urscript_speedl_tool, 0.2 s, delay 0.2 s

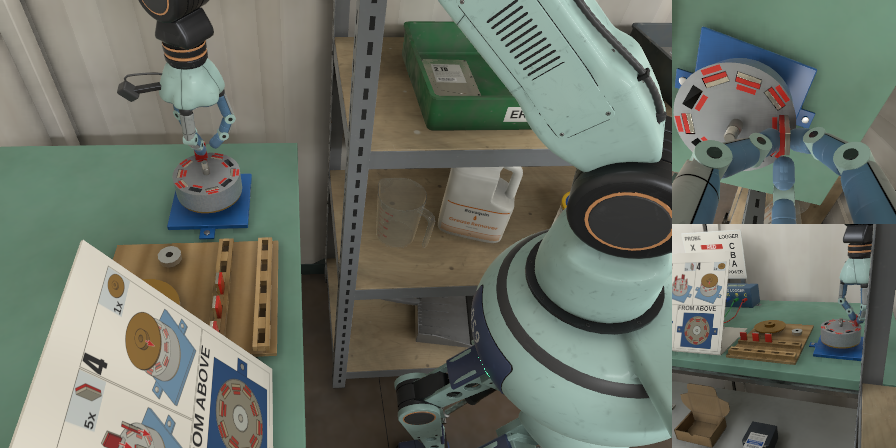R -203 495 657, -2 100 2, 11 -2 99, 11, tips 0 -10 147, 9 6 148, -16 9 146. Base. Camera 584, 3 72 69, 100 -4 0

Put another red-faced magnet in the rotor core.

speedl(in_tool([0.000, 0.000, 0.018, 0.00, 0.00, 0.00]), a=5)
rq_move(255)
set_thumb([0.000, 0.000, 0.000])
set_index([0.000, 0.000, 0.000])
set_middle([0.000, 0.000, 0.000])
set_base([0.000, 0.000, 0.00])
